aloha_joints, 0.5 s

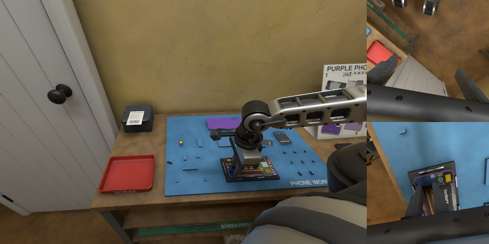R joints 61 97 -86 135 -106 70 -17, 254 -359 44, 0 0 -100, 84 -54 0, 18. L joints 115 47 -80 124 -60 102 -97, 300 150 305, 0 0 -100, 0 100 0, 110. Torso joints 415. Base. Head -35 39. Camera 110 -49 478, 63 -44 -64, -57 -82 0
[2.003, 0.813, -1.400, 2.170, -1.040, 1.785, -1.699, 1.00, 1.059, 1.688, -1.501, 2.351, -1.851, 1.219, -0.289, 0.17, 0.415, 0.000, 0.000, 0.000, -0.611, 0.689]

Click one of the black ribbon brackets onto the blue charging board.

[2.003, 0.813, -1.400, 2.170, -1.041, 1.785, -1.699, 1.00, 1.051, 1.683, -1.508, 2.346, -1.862, 1.208, -0.287, 0.30, 0.415, 0.000, 0.000, 0.000, -0.609, 0.689]
